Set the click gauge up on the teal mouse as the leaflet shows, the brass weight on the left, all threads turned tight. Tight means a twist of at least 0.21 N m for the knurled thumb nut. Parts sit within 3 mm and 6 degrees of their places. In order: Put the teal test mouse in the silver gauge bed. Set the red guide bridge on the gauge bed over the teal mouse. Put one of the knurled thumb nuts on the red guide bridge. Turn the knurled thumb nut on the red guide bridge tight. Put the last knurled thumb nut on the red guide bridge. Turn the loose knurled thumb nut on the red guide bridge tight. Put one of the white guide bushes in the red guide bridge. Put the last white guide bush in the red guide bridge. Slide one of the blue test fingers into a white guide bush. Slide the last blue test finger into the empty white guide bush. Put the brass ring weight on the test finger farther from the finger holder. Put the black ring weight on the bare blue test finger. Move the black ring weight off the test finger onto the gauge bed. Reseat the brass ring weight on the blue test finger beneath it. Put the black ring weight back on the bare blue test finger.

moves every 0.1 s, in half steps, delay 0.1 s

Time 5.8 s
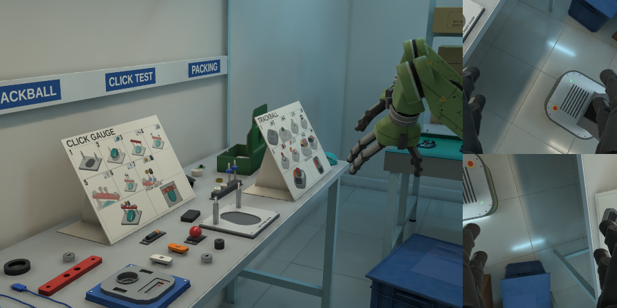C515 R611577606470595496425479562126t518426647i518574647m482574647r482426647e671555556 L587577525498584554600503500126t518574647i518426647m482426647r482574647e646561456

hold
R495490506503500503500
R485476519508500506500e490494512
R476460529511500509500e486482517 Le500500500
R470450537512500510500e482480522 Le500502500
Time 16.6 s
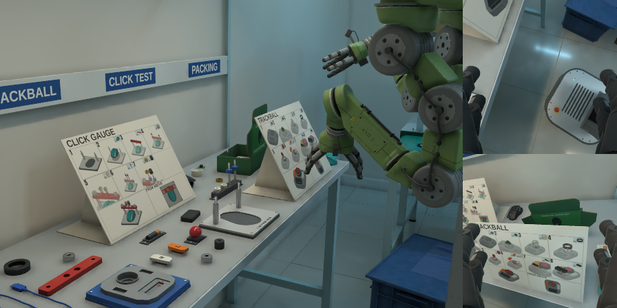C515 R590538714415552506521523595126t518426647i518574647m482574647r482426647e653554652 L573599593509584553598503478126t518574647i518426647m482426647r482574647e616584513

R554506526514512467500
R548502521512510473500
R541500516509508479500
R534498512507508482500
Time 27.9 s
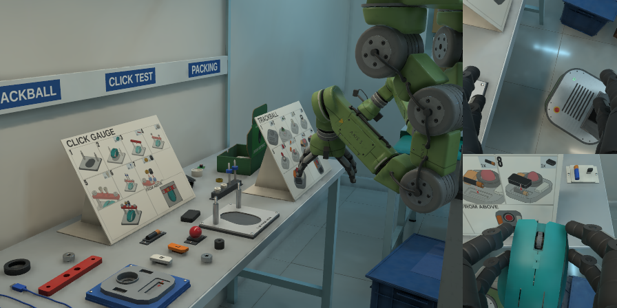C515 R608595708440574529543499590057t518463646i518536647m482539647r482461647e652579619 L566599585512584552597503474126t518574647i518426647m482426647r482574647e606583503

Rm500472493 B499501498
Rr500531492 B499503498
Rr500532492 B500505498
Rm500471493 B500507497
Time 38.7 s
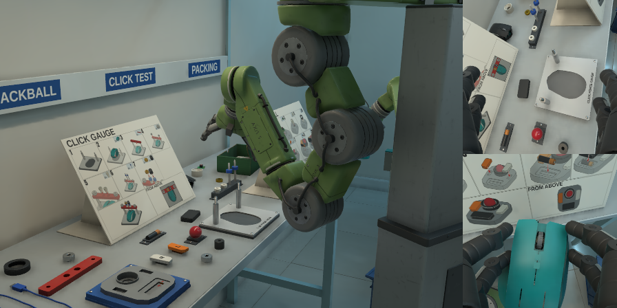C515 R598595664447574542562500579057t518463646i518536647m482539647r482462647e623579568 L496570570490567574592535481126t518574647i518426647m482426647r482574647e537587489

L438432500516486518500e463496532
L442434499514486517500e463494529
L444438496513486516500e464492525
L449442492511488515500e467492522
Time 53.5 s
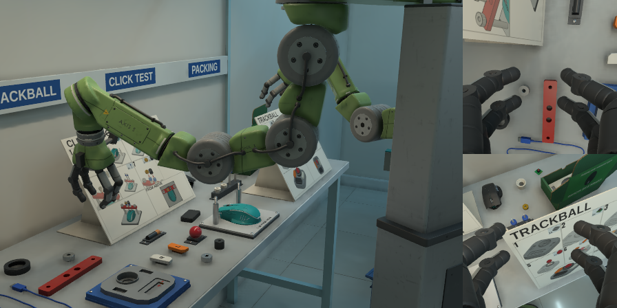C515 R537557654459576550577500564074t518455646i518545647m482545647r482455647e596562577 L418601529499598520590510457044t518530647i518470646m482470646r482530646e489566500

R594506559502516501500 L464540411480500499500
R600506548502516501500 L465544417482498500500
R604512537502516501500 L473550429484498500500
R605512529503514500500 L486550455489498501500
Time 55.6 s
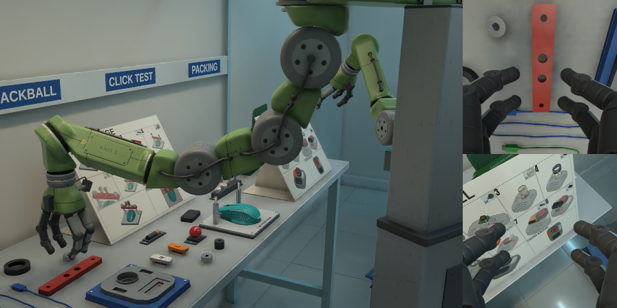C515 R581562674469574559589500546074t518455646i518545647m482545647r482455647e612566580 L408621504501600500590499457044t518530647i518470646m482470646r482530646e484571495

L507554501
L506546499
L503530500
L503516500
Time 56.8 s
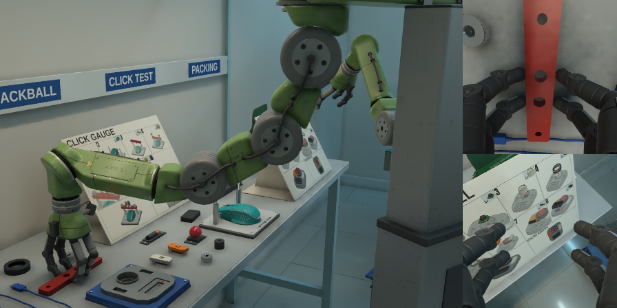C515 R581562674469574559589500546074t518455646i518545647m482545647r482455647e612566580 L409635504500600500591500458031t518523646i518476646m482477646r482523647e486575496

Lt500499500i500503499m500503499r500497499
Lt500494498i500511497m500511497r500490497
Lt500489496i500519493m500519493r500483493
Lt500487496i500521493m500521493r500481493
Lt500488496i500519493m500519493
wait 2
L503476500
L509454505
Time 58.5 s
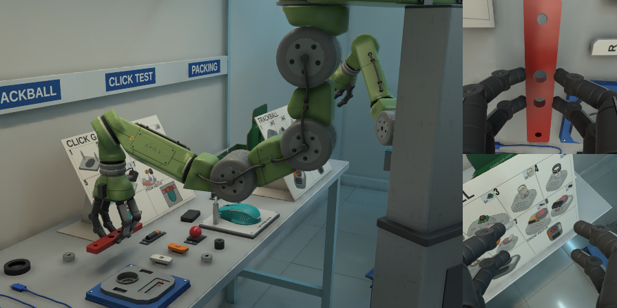C515 R582562674469574559589500546074t518455646i518545647m482545647r482455647e612566580 L435619527499600499590500456027t518521646i518479646m482479646r482521646e507576502

Re499504507 L583476576e544488513
L583476576
L583478576501502498500
L584478574
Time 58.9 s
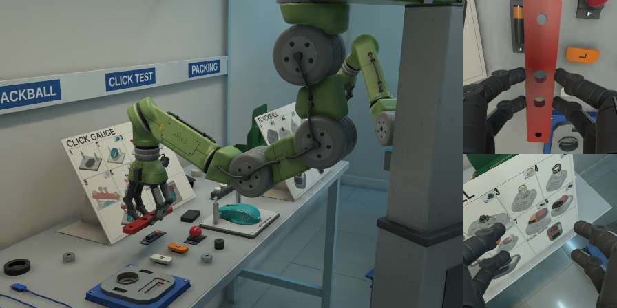C515 R582562674469574559589500546074t518455646i518545647m482545647r482455647e612567580 L450615541499600499590501456027t518521646i518479646m482479646r482521646e514574503

L584476574
L583476576
L583476576
L583478576501502498500
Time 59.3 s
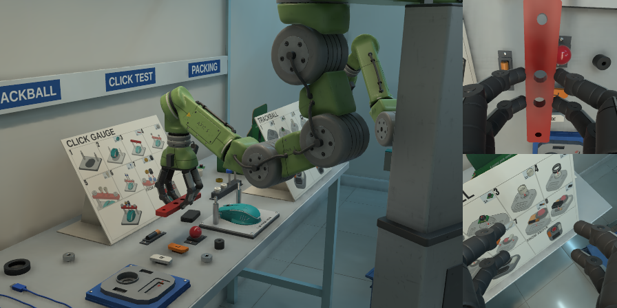C515 R582562674469574559589500546074t518455646i518545647m482545647r482455647e612567580 L468610557499600499589501455027t518521646i518479646m482479646r482521646e521570505

L581478574
L582476573
L582474573
L582476573501502498500
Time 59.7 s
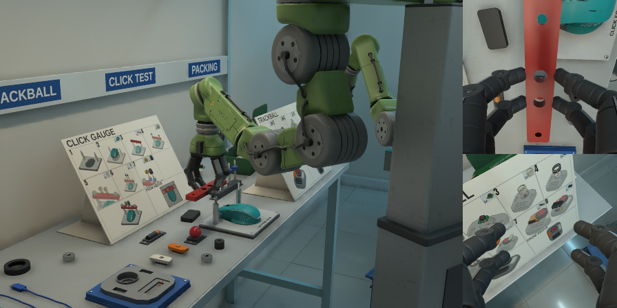C515 R582562674469574559589500546074t518455646i518545647m482545647r482455647e612567580 L485606573499600499589501454027t518521646i518479646m482479646r482521646e524565510

L580480573
L573488565
L550510543
L522530518
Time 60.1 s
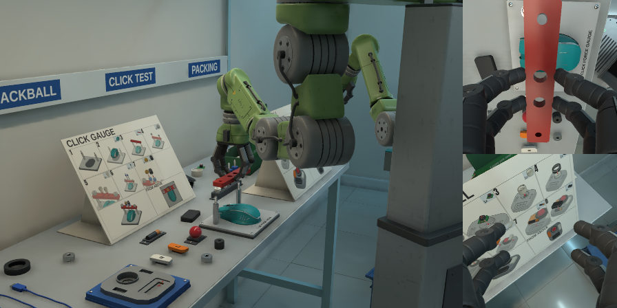C515 R582562674469574559589500546074t518455646i518545647m482545647r482455647e612567580 L502602589499600499589500453027t518521646i518479646m482479646r482521646e527559519

L506524502
hold
hold
hold
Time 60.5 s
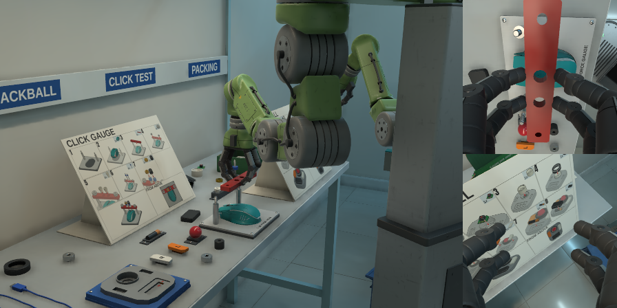C515 R582562674469574559589500546074t518455646i518545647m482545647r482455647e612567580 L505606592500600499589500454027t518521646i518479646m482479646r482521646e527561520

hold
hold
L498500496
hold
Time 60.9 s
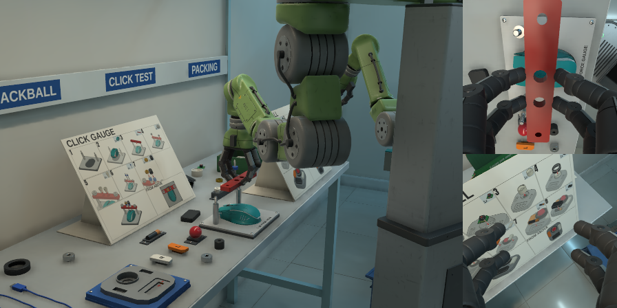C515 R582562674469574559589500546074t518455646i518545647m482545647r482455647e612567580 L505606592500600500589500453027t518521646i518479646m482479646r482521646e527561520

L498500496
hold
hold
hold
L480504499
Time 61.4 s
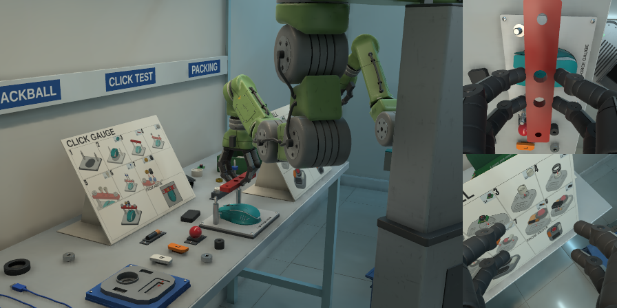C515 R582562674469574559589500546074t518455646i518545647m482545647r482455647e612567580 L505607591500600500589500453027t518521646i518479646m482479646r482521646e527562519

L464508499501500498500
L462510500
R500498497 L470512499500498497500
L484512497
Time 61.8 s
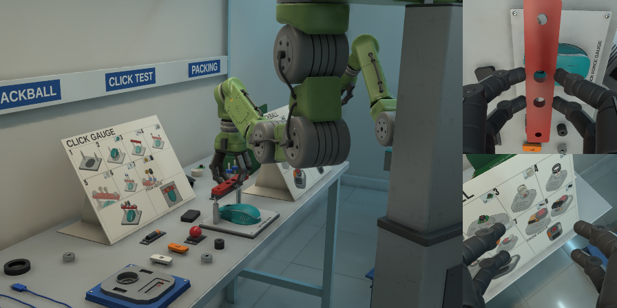C515 R582562674469574559589500546074t518455646i518545647m482545647r482455647e612567580 L498609592501600500589499454027t518521646i518479646m482479646r482521646e525562521

L495514496
L500516497
L501520498502500501500
L501522498
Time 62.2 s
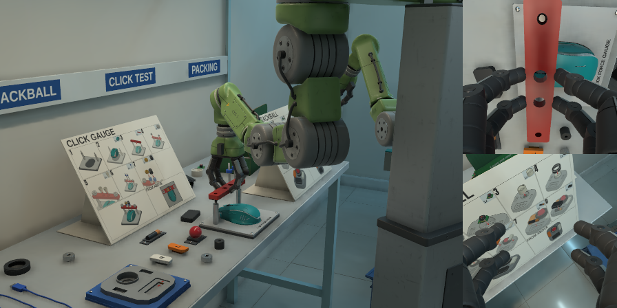C515 R582562674469574559589500546074t518455646i518545647m482545647r482455647e612567580 L497613592502600500589498454027t518521646i518479646m482479646r482521646e524564521

L500522497
L501514498
L503504497
L503498497
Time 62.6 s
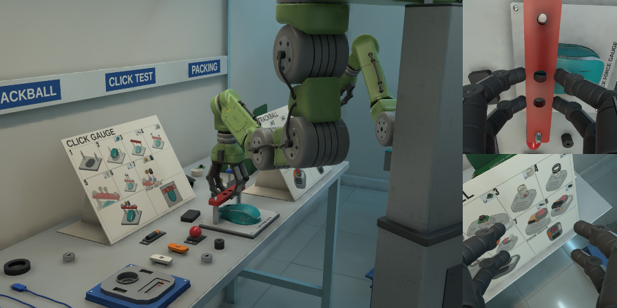C515 R582562674469574559589500546074t518455646i518545647m482545647r482455647e612567580 L497617592501600500589499454027t518521646i518479646m482479646r482521646e524566521

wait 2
Lt500494498i500509497m500509497r500491497
Lt500499500i500501500m500501500r500499500
Lt500501500i500499500m500499500r500501500
Lt500502500i500499500m500499500r500501500
Lt500502500i500498500m500498500r500502500
Lt500503500i500498500m500498500r500503500
Li500497500m500497500
Lt500502500r500503500
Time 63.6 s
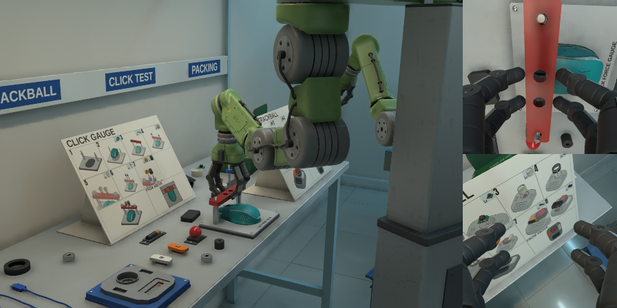C515 R582562674469574559589500546074t518455646i518545647m482545647r482455647e612567580 L497617592501600500589499454034t518525646i518475646m482475646r482525646e524566520

L500500497t500502500i500498500m500498500
Li500498500r500502500
Lm500499500
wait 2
L500478497500504500500t500498500i500503500m500502500r500497500
L496458492500510500500t500494499i500508498m500508498r500492498
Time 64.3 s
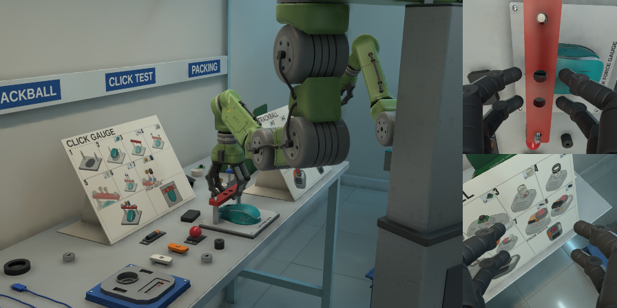C515 R582562674469574559589500546074t518455646i518545647m482545647r482455647e612567580 L497617592501600500589499454039t518528646i518472646m482473646r482528646e524566520

L479456469500524500500t500498500i500503500m500502500r500497500
L460468441500536500500t500501501i500499501m500499501r500501501
Re499498502 L446486424500544500500t500503501r500504501e493516461
L439502416500548500500
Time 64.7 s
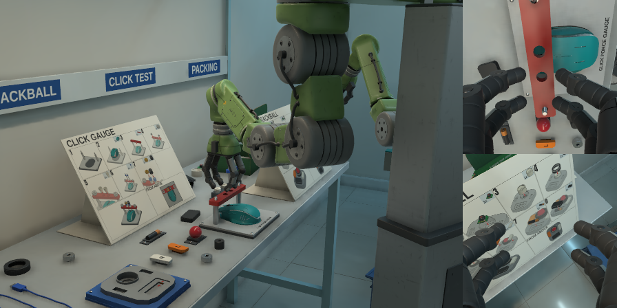C515 R582562674469574559589500546074t518455646i518545647m482545647r482455647e612567580 L493609586501600500580499440033t518525646i518476646m482476646r482524646e524564517

L435508415499552502500i500499500m500499500
L432508419499554502500e493508468
L427510425497556500500e489502475
L423508429499558502500
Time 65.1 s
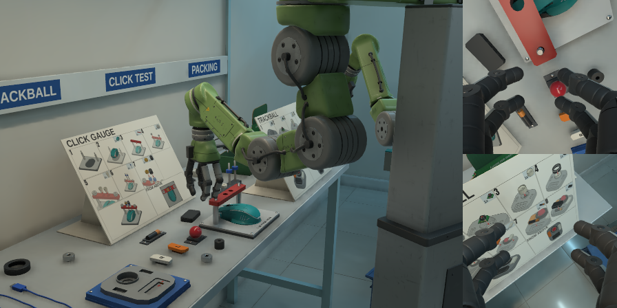C515 R582562674469574559589500546074t518455646i518545647m482545647r482455647e612566580 L479610568501600500552500415037t518527647i518474647m482474647r482526646e523568508

L418508436499560502500
L415508440499560502500e466508500
L412508443499562502500
L411508445500562500500
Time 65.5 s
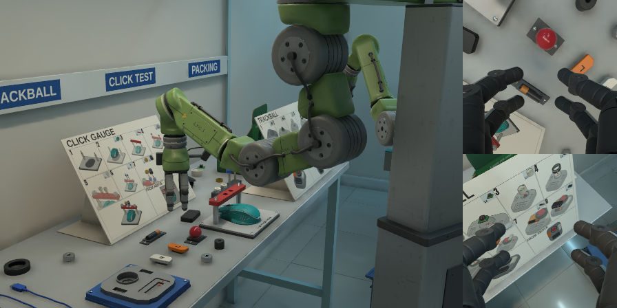C515 R582562674469574559589500546074t518455646i518545647m482545647r482455647e612566580 L461612554501600500511500401037t518527647i518474647m482474647r482527646e517570506

L411508448502562501500
L408508451500562503500
L407508455500560503500
L405506458500558503500
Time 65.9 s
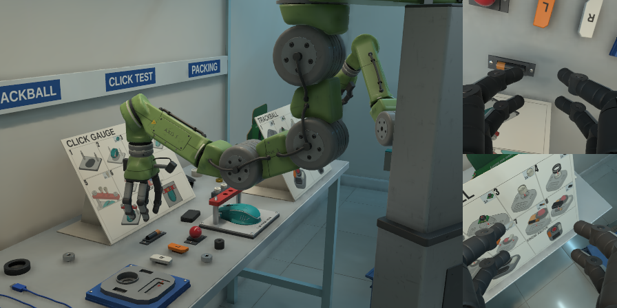C515 R582562674469574559589500546074t518455646i518545647m482545647r482455647e612566580 L442614543501600500465501406037t518527647i518474647m482474647r482527646e506572507

L404506463500556503500
L404504465500554503500
L403504467500552503500
L402506468500548503500
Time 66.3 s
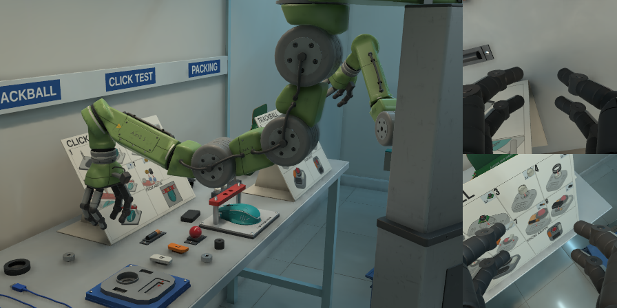C515 R582562674469574559589500546074t518455646i518545647m482545647r482455647e613566580 L421616535501600500430501429037t518527647i518474647m482474647r482527646e490570508

L408514471500544503500
L421524474500540503500
L451532483499528504500
L483534496499514504500
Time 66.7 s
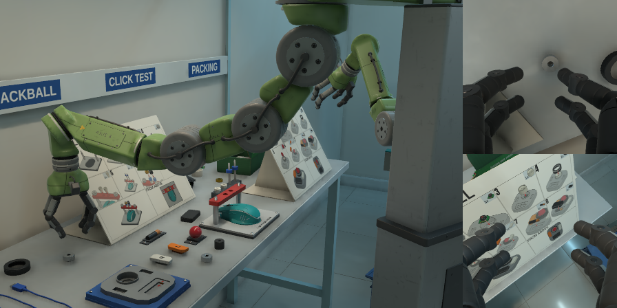C515 R581562674469574559589500546074t518455646i518545647m482545647r482455647e612566580 L401620528502600500410502456037t518527647i518474647m482474647r482527646e474563507

L500524500
hold
hold
hold
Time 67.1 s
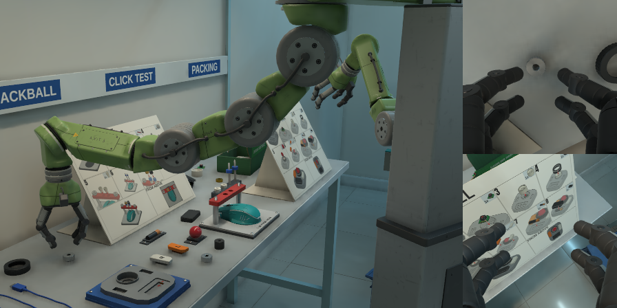C515 R582562674469574559589500546074t518455646i518545647m482545647r482455647e613566580 L399625528501600500408501462037t518527647i518474647m482474647r482527646e473563507

hold
hold
L504496501
hold
L504496501
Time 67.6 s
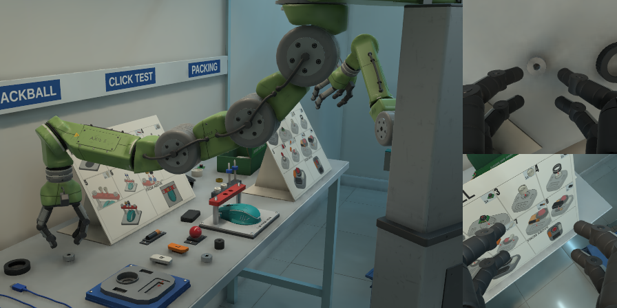C515 R581562674469574559589500546074t518455646i518545647m482545647r482455647e612566580 L399625528500600500408500462037t518527647i518474647m482474647r482527646e473563507

hold
hold
hold
L503512500
L504526501
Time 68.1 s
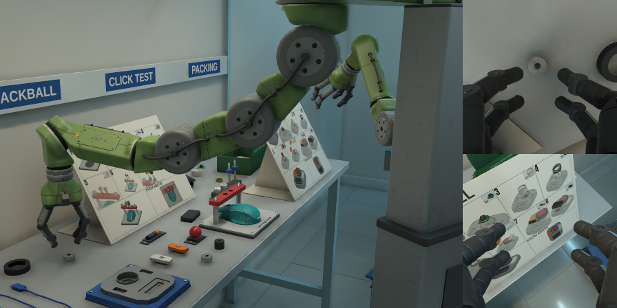C515 R581562674469574559589500546074t518455646i518545647m482545647r482455647e612566580 L399625528500600500408500462037t518527647i518474647m482474647r482527646e473563507

L504536501502500501500
L503534503
L503530500
L503518500
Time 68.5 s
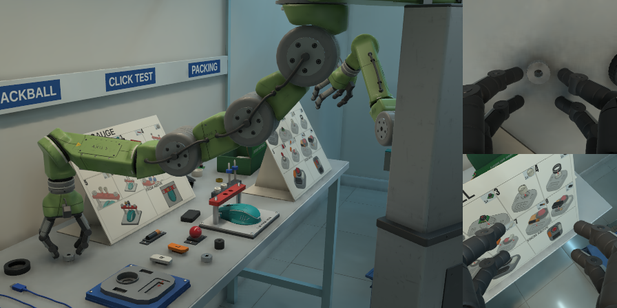C515 R581562674469574559589500546074t518455646i518545647m482545647r482455647e612566580 L399633529500600500408500462037t518527647i518474647m482474647r482527646e473564507

L504508498
hold
hold
Lt500496500i500503500m500503500r500497500
Lt500494500i500505500m500505500r500492500
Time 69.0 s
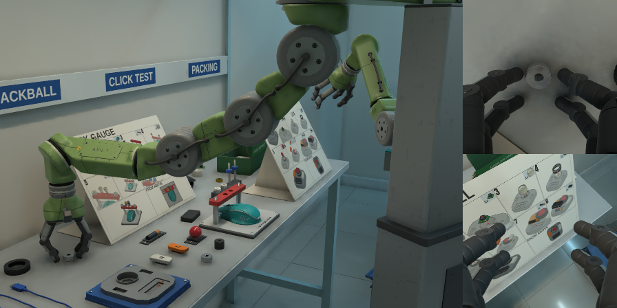C515 R582562674469574559589500546074t518455646i518545647m482545647r482455647e612566580 L399635529500600500408500462037t518527647i518474647m482474647r482527646e473565507

Lr500490500
Lt500494500i500505500m500505500r500495500
Lt500495500i500505500m500505500r500496500
Li500506500m500505500
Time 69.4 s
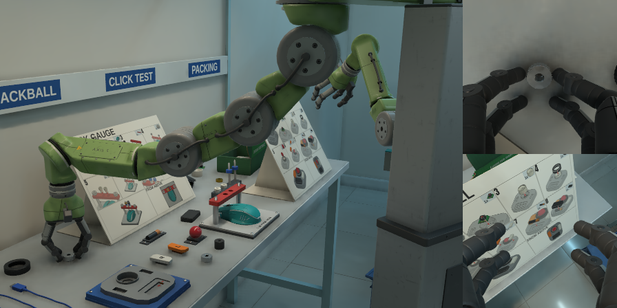C515 R582562674469574559589500546074t518455646i518545647m482545647r482455647e612566580 L399635529500600500408500462028t518521647i518477647m482479647r482518647e473565507

Lt500499500i500503500
Lt500496498i500507498m500504498r500496498
Lt500492497i500511496m500508497r500491497
Li500512496r500491497
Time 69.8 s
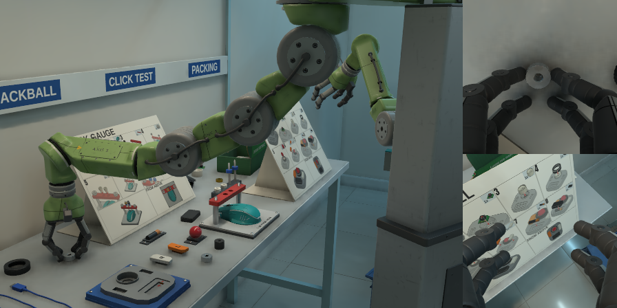C515 R582562674469574559589500546074t518455646i518545647m482545647r482455647e612566580 L399634529500600500408500462025t518519647i518478647m482483646r482516646e473565507

Lt500492497i500512496m500506498
hold
hold
R501484498 L501480498t500493498i500511497
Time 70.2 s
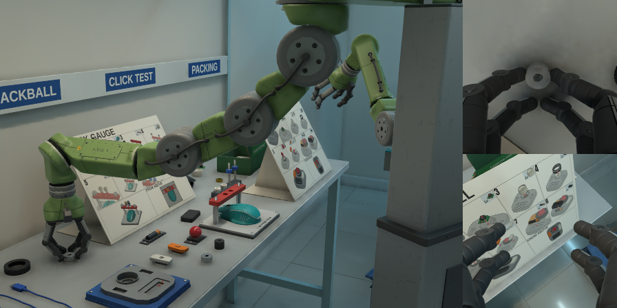C515 R582562674469574559589500546074t518455646i518545647m482545647r482455647e612566580 L399635529500600500408500462023t518517646i518478647m482491643r482508644e473565507

R501466498 L504456498
R503448500 L515430494
R506438499 L529414493m500499500r500501500
R506446499 L543410489t500494498i500509498m500498501
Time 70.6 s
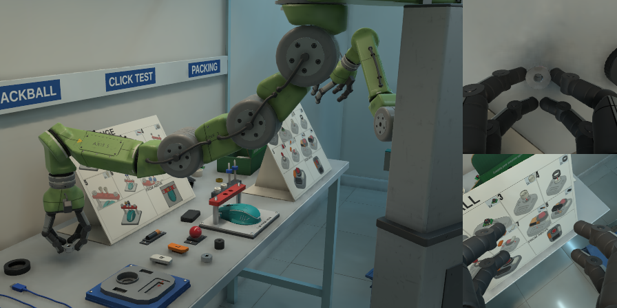C515 R581554674469574559589500546074t518455646i518545647m482545647r482455647e612560583 L401624528499600501408500462023t518517647i518479647m482491643r482508643e477566506

R504460498 L551418485r500502501e529508493
R504480498 L545438486i500508498m500498501r500502501
L532456490
L517478496t500495498m500498500
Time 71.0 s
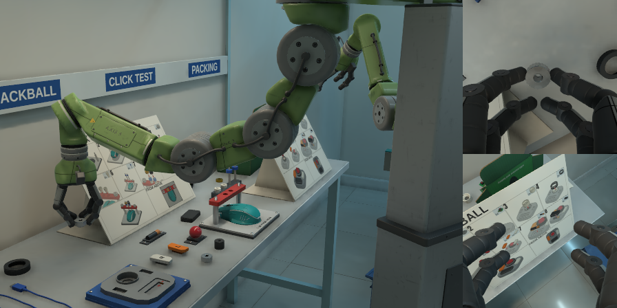C515 R582547674469574559589500546074t518455646i518545647m482545647r482455647e612556585 L409610526499600501408499462023t518517647i518478647m482490644r482509644e482567505

R500500500 Lr500501500
hold
Lt500494498i500509497m500501500
Lt500492497i500511496m500503499r500497499
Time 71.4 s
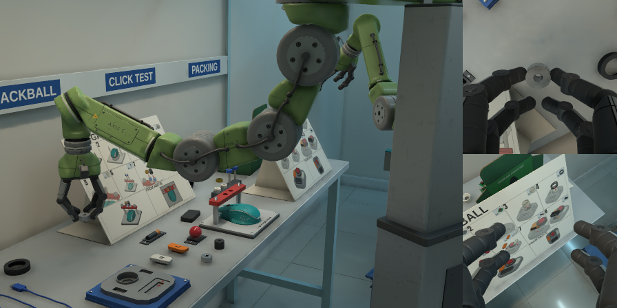C515 R581547674469574559589500546074t518455646i518545647m482545647r482455647e611556585 L411607525500600500408500462023t518518647i518478647m482488644r482510644e483566505

Li500512496 B502494506
B505484516
B509473527
B512464537
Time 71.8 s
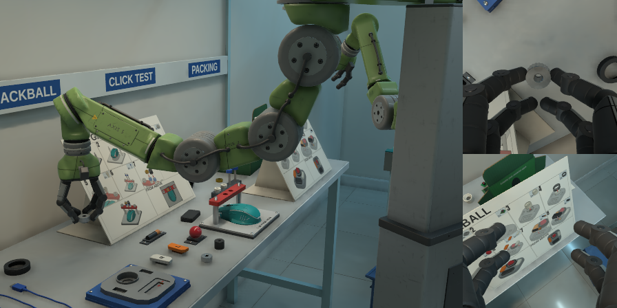C515 R579546675468574559588500548074t518455646i518545647m482545647r482455647e612557588 L412608523500600501409500460023t518517647i518479647m482490643r482508643e485566505

B515455546
Lt500493498i500510497r500501500 B518447554
B521442560
B522439563
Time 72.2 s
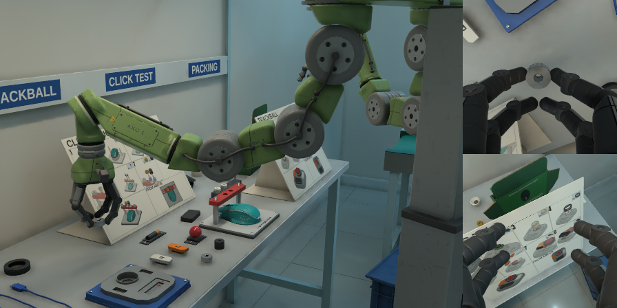C515 R569547689460574554581500559074t518455646i518545647m482545647r482455647e612557606 L423607516500600500415500448023t518518647i518479647m482491643r482508643e497566507

Lm500499500 B522438564
Lm500499501 B522439564
Lt500494498i500509498r500501501 B521442561
Lm500499501 B519446556
